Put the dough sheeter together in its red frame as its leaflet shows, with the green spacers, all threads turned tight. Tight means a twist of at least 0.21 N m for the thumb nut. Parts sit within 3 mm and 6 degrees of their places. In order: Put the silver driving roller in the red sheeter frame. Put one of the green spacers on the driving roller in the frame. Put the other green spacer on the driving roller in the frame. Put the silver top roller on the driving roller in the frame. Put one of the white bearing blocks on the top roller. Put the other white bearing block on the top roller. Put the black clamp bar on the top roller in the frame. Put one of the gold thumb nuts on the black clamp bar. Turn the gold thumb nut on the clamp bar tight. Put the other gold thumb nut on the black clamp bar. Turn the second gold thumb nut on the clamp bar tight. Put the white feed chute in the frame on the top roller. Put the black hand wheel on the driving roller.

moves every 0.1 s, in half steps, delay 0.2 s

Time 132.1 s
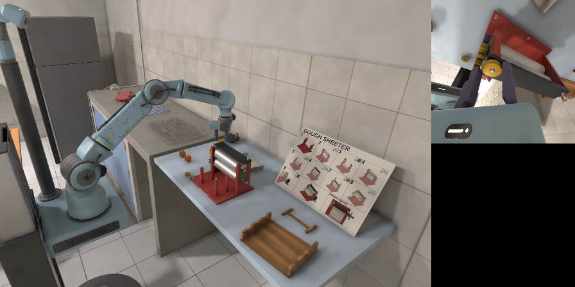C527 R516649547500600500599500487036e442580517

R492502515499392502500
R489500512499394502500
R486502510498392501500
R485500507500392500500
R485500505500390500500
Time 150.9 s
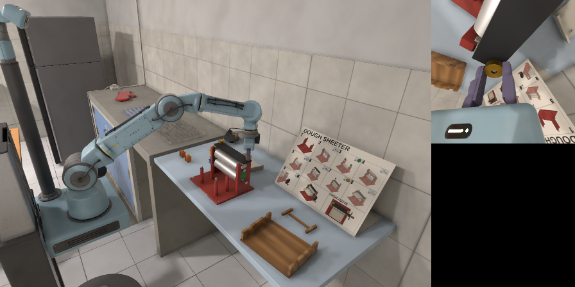C527 R540649509500600500525500597027e460588494

R508496493499610498500
R506496492499608498500
R503494491499608498500
R502494491501610498500
R499494490501612498500
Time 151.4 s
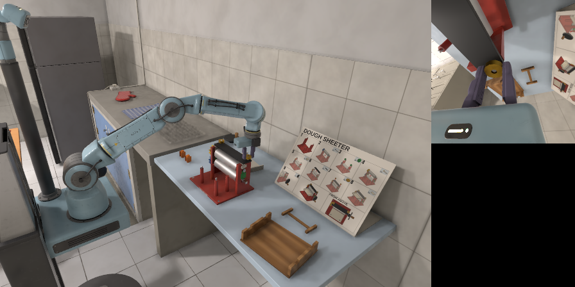C527 R543650506499600500596501529027e461592498

R497494490499612498500
R495494491499610498500
R491494492501612496500
R490494495501610496500
R489494497499612498500
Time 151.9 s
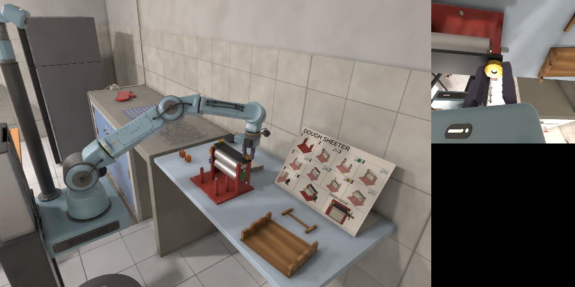C527 R542650503499600500574501433027e460593502

R489494499499612498500
R492494500501582498500
R496494501501538498500
R501494502499510498500
R501494502
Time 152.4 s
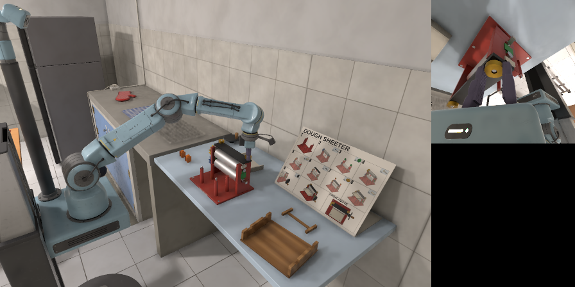C527 R539650502499600500495500400026e457594509

R501494502499498498510
R504494499499482498509
R507494494500456500500
R509498495501426502500
R515502500501400502500
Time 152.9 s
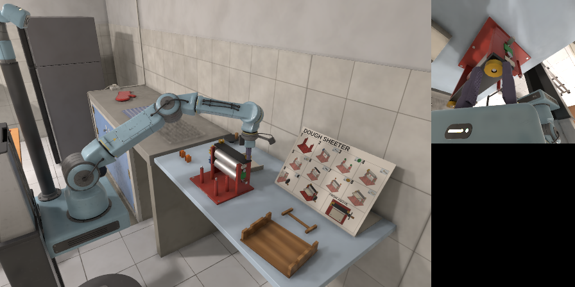C527 R540649502500600500502500400036e457594509

R515502508500388500500
R514502511500388500500
R510500512499390502500
R508500514499390502500
R505500517500390500500
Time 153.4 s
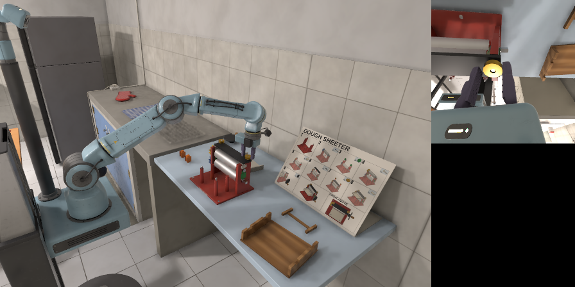C527 R543649503500600500583500444036e460593502

R501500516500390500500
R496500516499390502500
R492500515499388502500
R489500514501388502500
R487500512500388500500
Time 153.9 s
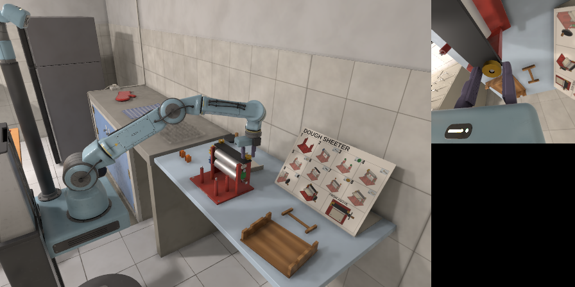C527 R543649507500600500590500543036e462593498

R486502508498390501500
R485500505498390501500
R484500503499388502500
R483500499499390502500
R484502496501388502500
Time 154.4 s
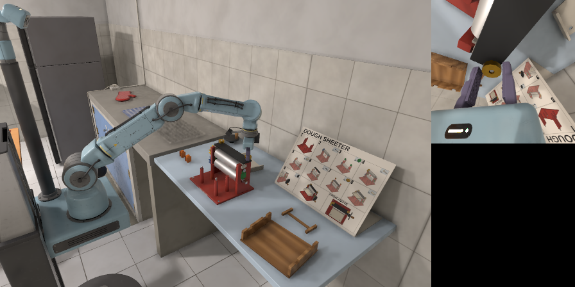C527 R540649510500600500508500600036e460588494

R485500492501388502500
R486500488500388500500
R490500486500392500500
R493500485498392501500
R497500484498394501500
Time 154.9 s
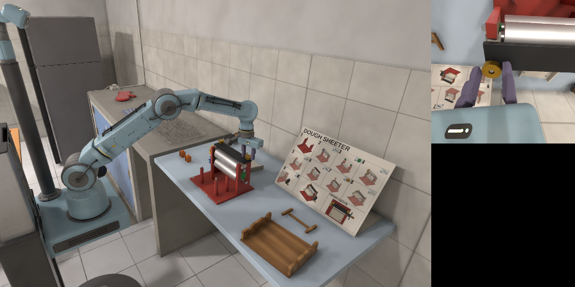C527 R536649508500600500418500557036e458582488

R498500486501394502500
R502500485501394502500
R506500484501396502500
R507500488500406500500
R506500492500444500500
